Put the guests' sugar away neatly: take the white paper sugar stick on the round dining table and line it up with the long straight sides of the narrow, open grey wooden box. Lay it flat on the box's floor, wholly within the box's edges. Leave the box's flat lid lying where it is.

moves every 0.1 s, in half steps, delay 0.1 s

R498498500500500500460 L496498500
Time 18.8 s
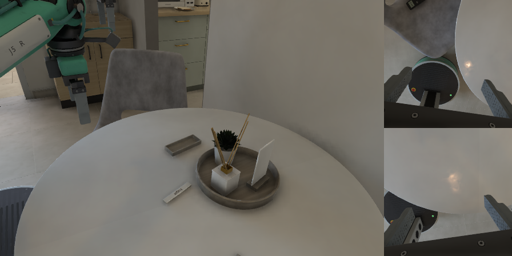C533 R437577380499600500549501413110e397550302 L427553486500600500549500413110e351510540

R510506500500498500460
R530520501500496500460 L498498502
R554538502500492500460e516502510
R574552500500490500474
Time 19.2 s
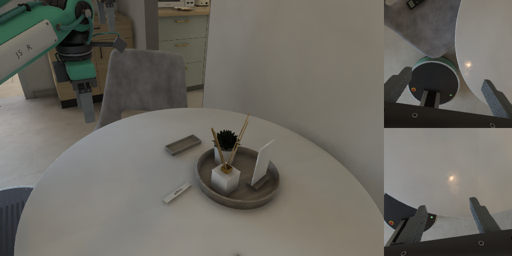C533 R444581380499600500552501414046e399550303 L427553486500600500549501413110e351511540

R582562501500490498500
R584564501500488498500
R580568501500488498500e531494527
R580570501500488498500e533500529
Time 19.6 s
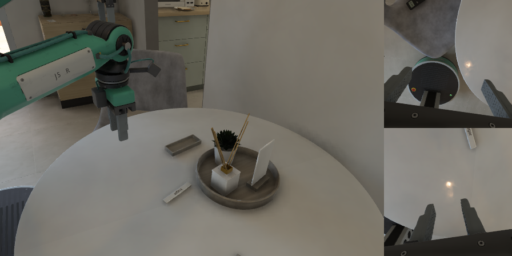C533 R462596380499600500559501419040e405548307 L427553486499600500549501413110e351510540

R578574500500488498500e535504531
R574576500500488498500e537500535
R570578502500488496500
R566582502502488496500e539514539
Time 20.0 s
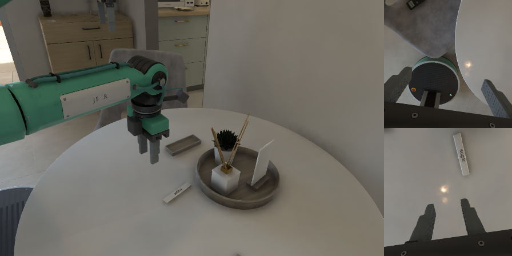C533 R478613379499600500566500424040e413548315 L427553486499600500549501413110e351510540

R558578502502490498500
R548570502500492498500
R534554501500492498500
R522540501500494498500
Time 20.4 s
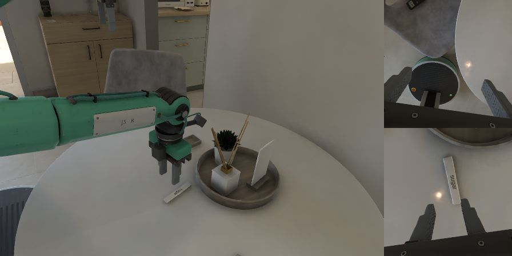C533 R489629378499600500571500429040e419552322 L427553486499600500549501413110e351510540

R514522500
hold
hold
hold
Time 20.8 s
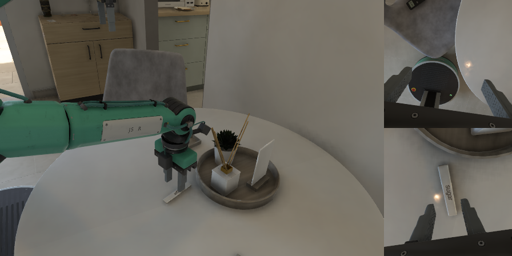C533 R491632378500600500571500430040e420552323 L427553486499600500549501413110e351510540

hold
hold
R496494502
hold
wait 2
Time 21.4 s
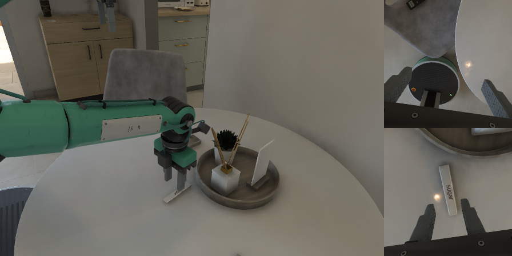C533 R491632379500600500571500430040e420552323 L427553486499600500549501413110e351510540

R504514504
R510530508500498500500
R510536508
R506532504
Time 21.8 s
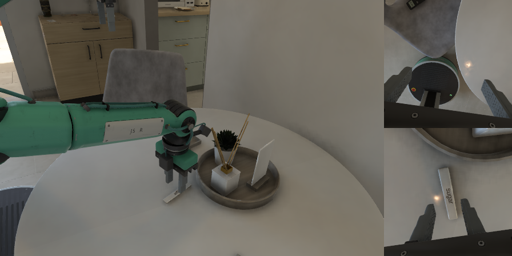C533 R493636380500600500572500431040e423554326 L427553486499600500549501413110e351510540

R500524502e510504514
R498514502e508498512
R498504500
R498500500
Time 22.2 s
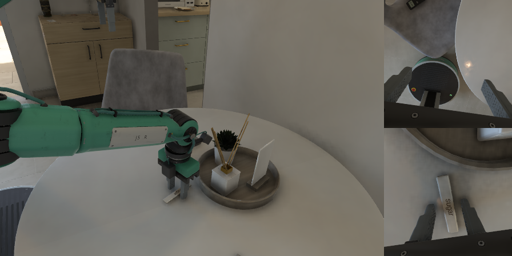C533 R493641380500600500572500431040e424554327 L427553486499600500549501413110e351510540

hold
hold
R498496500500500500475
hold
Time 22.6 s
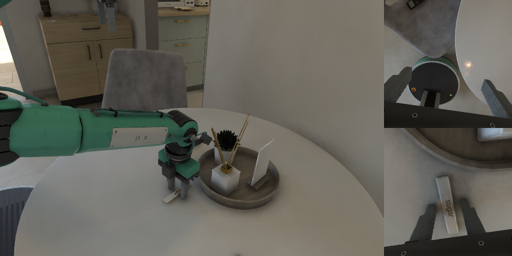C533 R493642380500600500572500431040e424554327 L427553486499600500549501413110e351510540

hold
hold
R496494502
R496478504500502500497
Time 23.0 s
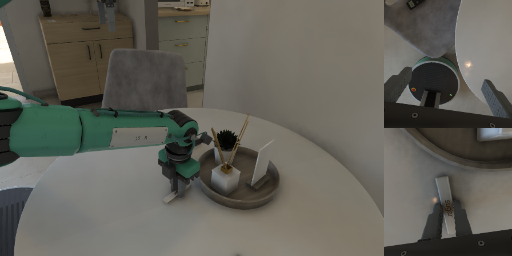C533 R493641380500600500572500431017e424554327 L427553486499600500549501413110e351510540

R494456512
R485438540500504500500
R478432569500506500500
R479448591500506500500e525476545
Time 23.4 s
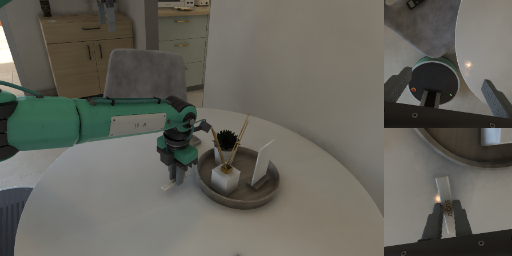C533 R491630388500600500570500428017e424551328 L427553486499600500549501413110e351510540

R485466604500506500500e534478563
R493484610500508500500e538486575
R499496610500508500500e539494585
R507508610500506500500e539496597 L496498500
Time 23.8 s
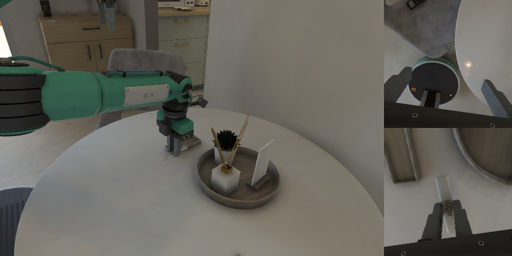C533 R490626411500600500566500425017e431547343 L427553486499600500549501413110e351511540

R513516606500506500500
R515524593502506500500
R512532572502506500500
R509528546
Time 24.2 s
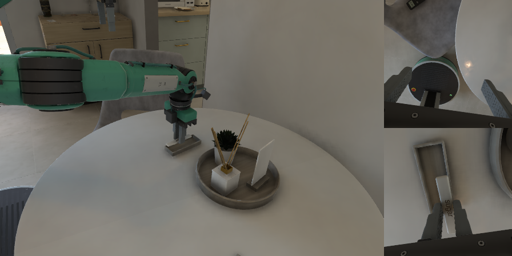C533 R494632431499600500562500422017e438549362 L427553486499600500549501413110e351510540

R503522528
R500510514
R498502504
hold
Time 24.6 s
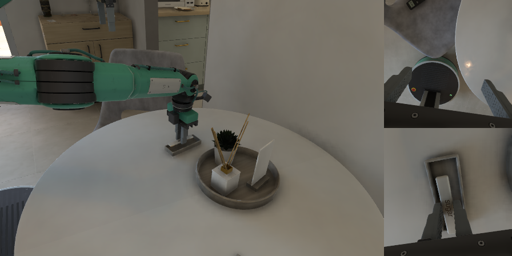C533 R495635435500600500562501422017e439551366 L427553486499600500549501413110e351510540

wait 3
R502500500500502500500
R504502500
R506504502
R506506502498500498500
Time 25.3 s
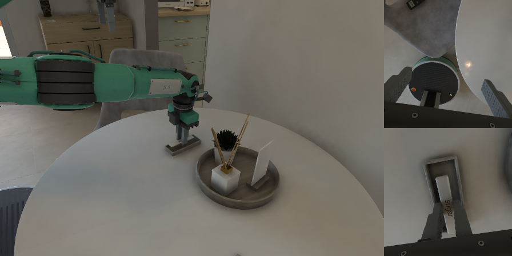C533 R496636435500600500561501421017e439552366 L427553486499600500549501413110e351510540

R504506504
R500506504
R500508502
R500510500
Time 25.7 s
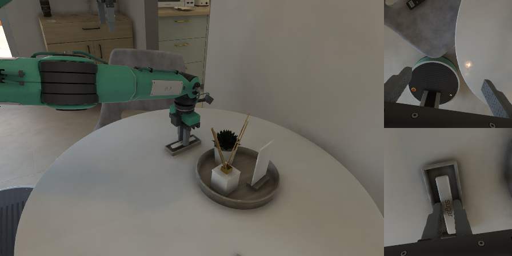C533 R497638435500600500561500421017e440553368 L427553486499600500549501413110e351510540

R498510500
R498508502
R498504502
R498500500e502500510
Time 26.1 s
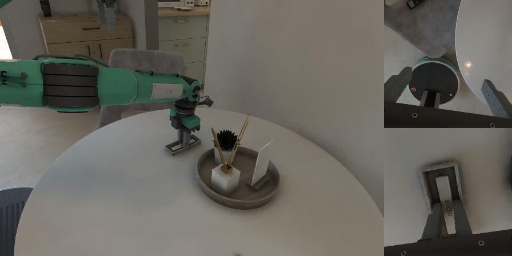C533 R497640435500600500561500421017e440555369 L427553486499600500549501413110e351510540

R498500500e500498508
hold
R498498500
hold
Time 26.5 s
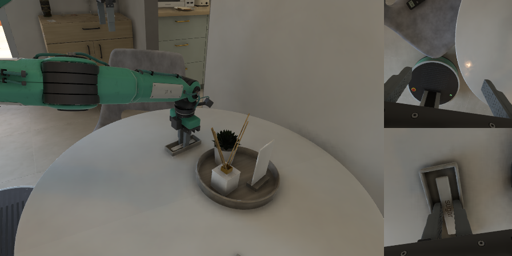C533 R497641435500600500561499421017e440554369 L427553486499600500549501413110e351510540

hold
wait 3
R496498502500500500503
hold
R498496500
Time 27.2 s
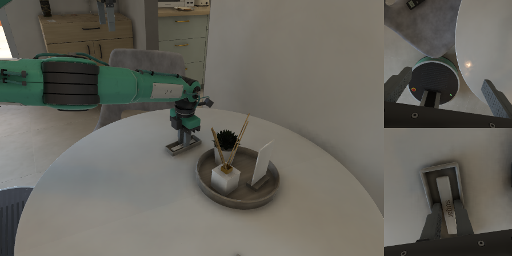C533 R497641435500600500561500421020e440554369 L427553486499600500549501413110e351510540

R498484500
R498470500
R494448498
R492430496500500500540
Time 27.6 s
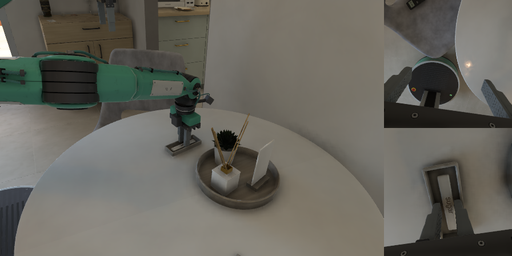C533 R497635435500600500561500421020e439552368 L427553486499600500549501413110e351510540

R488416494500500500540
R482412489500500500534e491460480
R479424483e491462478
R477446481
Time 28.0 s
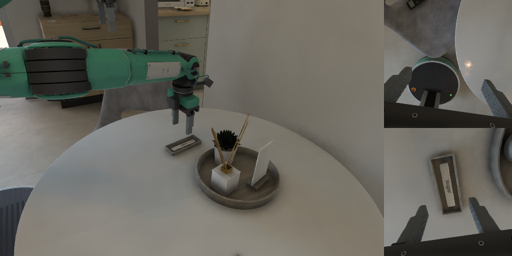C533 R494618433500600500561500421065e437543362 L427553486499600500549501413110e351510540

R484472488
R492490496
hold
hold
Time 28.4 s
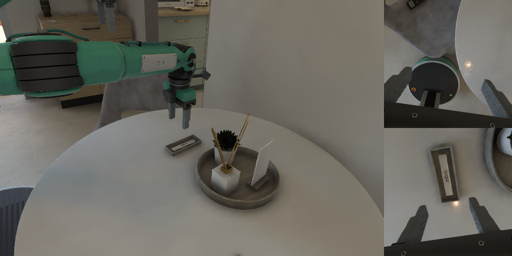C533 R492615431500600500561500421065e436542359 L427553486499600500549501413110e351510540

R498496502
hold
hold
hold
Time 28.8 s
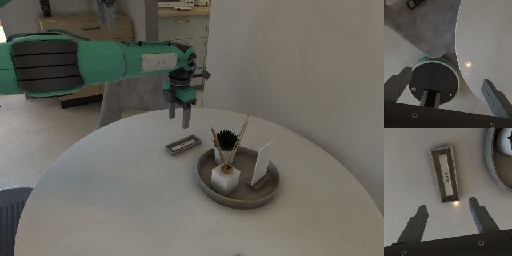C533 R493614431500600500561500421065e436542359 L427553486499600500549501413110e351510540

hold
hold
hold
hold
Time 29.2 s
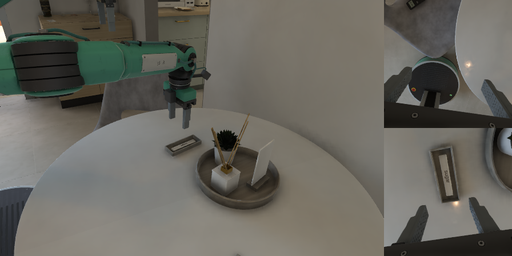C533 R493615431500600500561500421065e436542359 L427553486499600500549501413110e351510540

hold
hold
hold
hold
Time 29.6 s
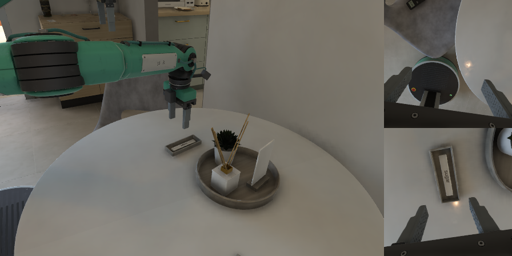C533 R493615431500600500561500421065e436542359 L427553486499600500549501413110e351510540

done
